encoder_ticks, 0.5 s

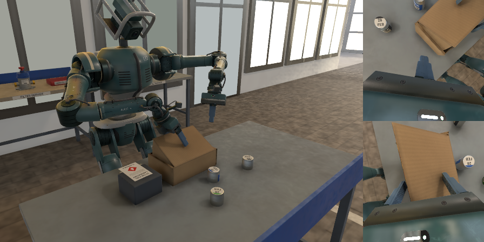R joints 70 34 -79 105 76 -65 -22, 456 -13 119, 14 47 -87, 99 -1 15, 92. L joints 96 62 -101 116 91 -58 -2, 456 191 166, 24 -35 -90, -83 -56 0, 0. Torso joints 399. Base. Camera 1256 -673 596, -71 61 -35, 65 76 0
2844,2430,1148,3246,2909,1310,1796,92,3142,2750,895,3364,3085,1387,2022,0,399,0,0,2048

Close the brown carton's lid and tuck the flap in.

2850,2428,1149,3233,2932,1298,1761,78,3142,2750,895,3363,3086,1387,2021,0,399,0,0,2048
